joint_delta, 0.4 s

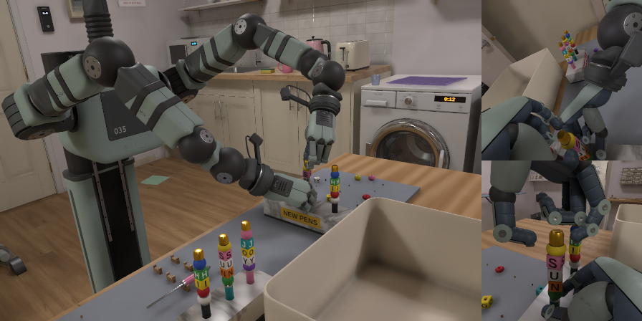R joints 117 -11 13 79 -24 12 32, 606 107 66, -6 74 -67, 100 8 0, 2, tips 14 28 104, 14 47 105, 6 37 56, -8 35 50. L joints 125 14 15 67 -26 -45 -30, 605 106 140, -21 -16 -96, -62 78 1, 17, tips 14 -19 91, 14 -60 92, 6 -37 62, -8 -34 55. Torso joints 642. Base. Camera 1003 -509 410, -65 69 -32, 74 67 -8

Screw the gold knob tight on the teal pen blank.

R498500499498499500499498t500504499i501497499m500500500r500500500 L647446506761769834796501i500500500m500500499r500500499 B500500500
